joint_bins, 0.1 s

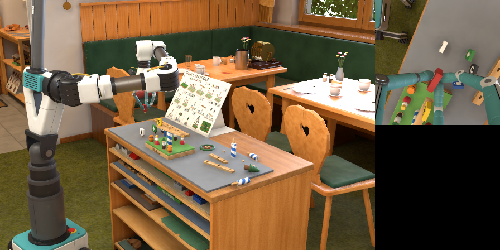R joints 105 42 -84 100 -83 99 -105, 522 -122 941, 0 1 -100, 96 -29 0, 7, tips 0 -13 199, 6 6 198, -6 6 198. Torso joints 243. Base. Camera -987 -1862 1628, 68 66 -32, 69 -72 0

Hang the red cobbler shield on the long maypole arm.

128 140 130 130 128 131 115 0 128 128 128 128 128 128 128 128 128 128 128 128 128
